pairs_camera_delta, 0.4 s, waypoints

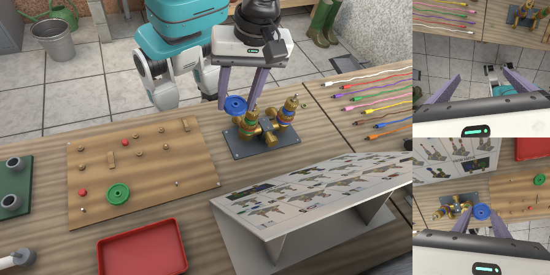R 64 -74 527, -7 55 83, -100 -2 -7, 53. L 306 -468 638, -6 56 83, -82 45 -36, 128. Base. Camera 1429, 6 -56 -83

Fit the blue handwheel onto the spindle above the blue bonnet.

R: position x=+145 y=-54 z=+23 rotation rx=+0.8 ry=-7.9 rz=-12.7 grip=-10 | L: position x=+0 y=+0 z=+0 rotation rx=+0.0 ry=-0.1 rz=+0.0
